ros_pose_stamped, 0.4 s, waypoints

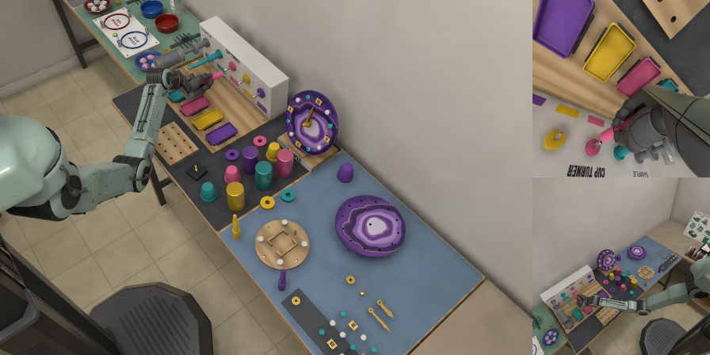R 726 456 112, 98 14 -13, -17 32 -93, 5, tips 18 46 147, 31 69 150, 8 71 151, -13 51 68. Base. Camera 132 -614 1210, 36 44 -82, 78 -62 1
pose: {position: {x: 0.7260, y: 0.4558, z: 0.1123}, orientation: {x: -0.474, y: 0.584, z: -0.341, w: 0.564}}
gripper: {position: 0.0047}
thumb: {thumb_x: 0.0179, thumb_y: 0.0459, thumb_z: 0.1471}
index: {index_x: 0.0314, index_y: 0.0688, index_z: 0.1500}
middle: {middle_x: 0.0082, middle_y: 0.0705, middle_z: 0.1514}
ring: {ring_x: -0.0134, ring_y: 0.0513, ring_z: 0.0676}
base: {forward: 0.0000, left: 0.0000, turn_left: 0.000}

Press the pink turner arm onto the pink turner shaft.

pose: {position: {x: 0.7430, y: 0.4507, z: 0.1198}, orientation: {x: -0.494, y: 0.563, z: -0.323, w: 0.579}}
gripper: {position: 0.0000}
thumb: {thumb_x: 0.0207, thumb_y: 0.0577, thumb_z: 0.1435}
index: {index_x: 0.0289, index_y: 0.0603, index_z: 0.1472}
middle: {middle_x: 0.0079, middle_y: 0.0602, middle_z: 0.1462}
ring: {ring_x: -0.0133, ring_y: 0.0510, ring_z: 0.0674}
